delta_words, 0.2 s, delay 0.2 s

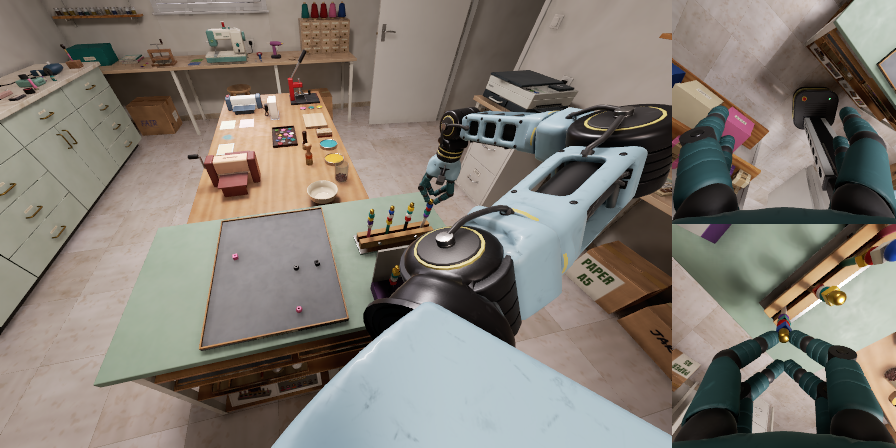R 293 461 565, 1 100 4, -91 0 41, 7, tips 18 -12 131, 19 12 131, -19 6 130, -19 -6 130. L -471 259 -136, 0 100 0, 58 0 81, 112, tips 19 66 131, 19 -66 131, -19 -66 131, -19 66 131. Base. Head -54 46. Camera 618, 0 72 70, 100 0 0

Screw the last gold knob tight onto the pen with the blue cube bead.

R right 6 down 1 near 5 cw 27 close 7t500506498i500490496m500494497r500506497 L right 0 tipaway 0
